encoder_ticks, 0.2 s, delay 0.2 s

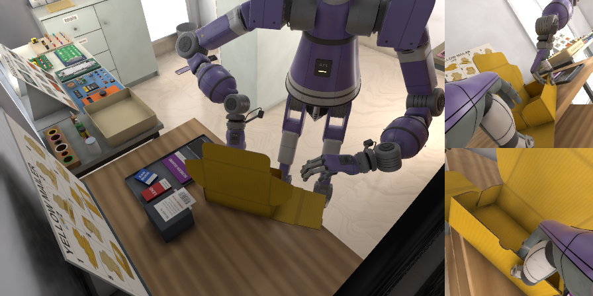R joints 28 66 -59 127 10 -54 64, 334 -212 51, -1 0 -100, 98 17 -1, 0, tips 16 39 123, 21 52 126, 5 51 124, -12 47 120. L joints 7 30 -18 108 92 -49 -69, 341 42 93, 16 -56 -81, -31 75 -58, 59, tips 15 -10 124, 21 -84 125, 4 -84 125, -13 -85 122. Torso joints 513. Base. Camera 1012 45 883, -64 -30 -71, -35 93 -8
2364,2798,1381,3490,2166,1437,2779,0,16,39,123,21,52,126,5,51,124,-12,47,120,2129,2390,1845,3279,3094,1485,1259,59,15,-10,124,21,-84,125,4,-84,125,-13,-85,122,513,0,0,2048

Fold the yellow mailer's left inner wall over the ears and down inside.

2362,2792,1377,3482,2163,1438,2778,0,15,64,111,19,32,116,4,48,123,-11,44,119,2078,2331,1919,3081,3305,1375,959,59,15,-10,124,21,-84,125,4,-84,125,-13,-85,122,512,0,0,2048
